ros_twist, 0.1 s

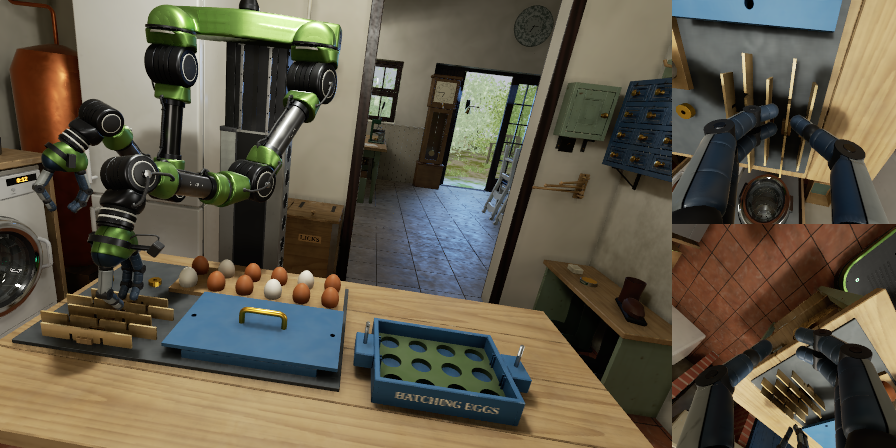R 468 -304 180, 11 -8 -99, -82 56 -14, 25, tips 0 -22 145, 12 20 146, -12 20 146. L 683 -14 95, -11 -1 -99, 99 2 -11, 13, tips 0 16 145, 12 -15 147, -12 -15 147. Base. Camera 1278 411 501, -95 -5 -32, -9 99 12

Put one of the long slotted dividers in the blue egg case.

right_twist: {linear: {x: 0.000, y: 0.000, z: 0.000}, angular: {x: 0.00, y: 0.00, z: 0.00}}
right_gripper: {position: 0.025}
right_thumb: {thumb_x: 0.000, thumb_y: 0.000, thumb_z: 0.000}
right_index: {index_x: 0.000, index_y: 0.000, index_z: 0.000}
right_middle: {middle_x: 0.000, middle_y: 0.000, middle_z: 0.000}
left_twist: {linear: {x: 0.004, y: -0.050, z: -0.065}, angular: {x: 0.02, y: 0.01, z: -0.09}}
left_gripper: {position: 0.014}
left_thumb: {thumb_x: 0.000, thumb_y: 0.000, thumb_z: 0.000}
left_index: {index_x: 0.000, index_y: 0.000, index_z: 0.000}
left_middle: {middle_x: 0.000, middle_y: 0.000, middle_z: 0.000}
cmd_vel: {linear: {x: 0.000, y: 0.000}, angular: {z: 0.00}}
